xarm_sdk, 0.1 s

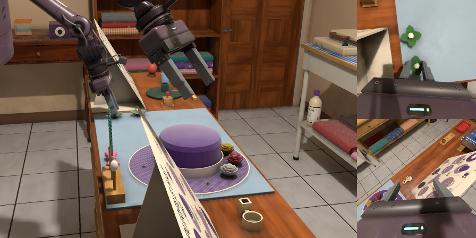R 544 -146 314, 58 -27 -77, -42 -91 0, 89. L 291 470 40, 34 2 -94, 5 -100 0, 28. Base. Camera 517 -929 546, -1 93 -36, 100 2 2
right.set_servo_cartesian([543.8, -146.4, 314.1, 179.9, -39.9, -24.5])
right.set_gripper_position(691)
left.set_servo_cartesian([290.7, 470.2, 39.8, -179.8, -20.1, 3.0])
left.set_gripper_position(220)
base.move(0.0, 0.0, 0.0)

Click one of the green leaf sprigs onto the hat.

right.set_servo_cartesian([543.5, -146.6, 314.2, 179.9, -39.9, -24.5])
left.set_servo_cartesian([291.0, 470.8, 39.3, -179.8, -20.2, 3.0])
left.set_gripper_position(50)
base.move(0.1, 0.2, 0.0)
